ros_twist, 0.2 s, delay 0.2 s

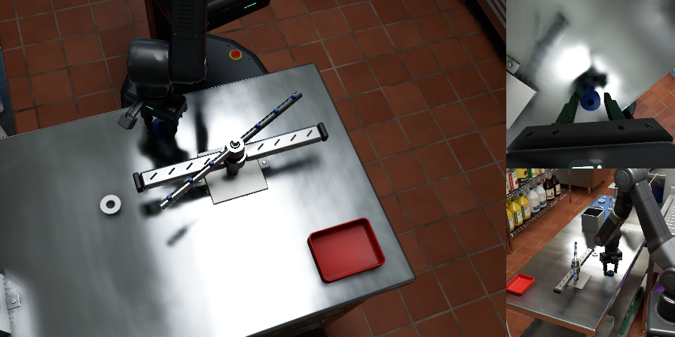R 366 -287 16, 0 0 -100, -83 -56 0, 48. Camera 894 -469 985, -32 28 -90, 52 85 8

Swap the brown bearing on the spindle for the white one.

twist: {linear: {x: 0.001, y: 0.000, z: 0.025}, angular: {x: 0.00, y: 0.00, z: 0.00}}
gripper: {position: 0.062}
